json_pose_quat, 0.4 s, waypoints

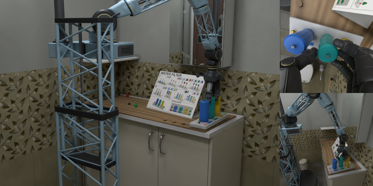R 601 -404 1031, 1 2 -100, 99 15 2, 49, tips 0 -33 176, 30 25 176, 0 39 179, -30 24 176. Base. Camera -1356 -1179 1493, 81 54 -20, 56 -83 0
{"arm": {"position": [0.601, -0.404, 1.031], "rotation": [0.001, -0.651, -0.759, -0.013], "gripper": 0.049, "thumb": [0.000, -0.033, 0.176], "index": [0.030, 0.025, 0.176], "middle": [0.000, 0.039, 0.179], "ring": [-0.030, 0.024, 0.176]}, "base": [0.000, 0.000, 0.000]}

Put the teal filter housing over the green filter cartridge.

{"arm": {"position": [0.600, -0.400, 1.029], "rotation": [-0.002, -0.912, -0.409, -0.010], "gripper": 0.035, "thumb": [0.000, -0.020, 0.173], "index": [0.030, 0.022, 0.176], "middle": [0.000, 0.018, 0.175], "ring": [-0.030, 0.022, 0.176]}}
